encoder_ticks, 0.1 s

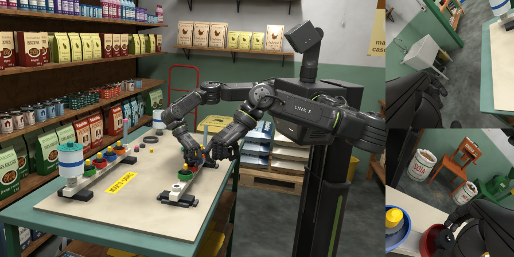R joints 88 15 -101 64 131 -76 -90, 512 2 103, -1 0 -100, -65 76 1, 36, tips 12 15 104, 20 64 106, 5 63 105, -8 34 55, -18 33 50. L joints 102 77 -87 103 73 -74 39, 532 407 263, -1 -1 -100, -98 -20 1, 28, tips 13 -11 90, 13 -67 92, 5 -37 62, -9 -34 55, -18 -33 50. Torso joints 753. Base. Camera 813 1207 598, -23 -93 -28, -97 23 5
3046,2220,903,2777,3542,1178,1021,36,12,15,104,20,64,106,5,63,105,-8,34,55,-18,33,50,3207,2923,1053,3223,2881,1208,2493,28,13,-11,90,13,-67,92,5,-37,62,-9,-34,55,-18,-33,50,753,0,0,2048

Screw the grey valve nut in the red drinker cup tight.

3049,2209,899,2762,3544,1157,989,36,12,15,104,20,64,106,5,63,105,-8,34,55,-17,33,49,3207,2923,1053,3225,2881,1207,2495,29,12,-11,90,13,-68,92,5,-37,62,-9,-34,55,-18,-33,49,753,0,0,2048
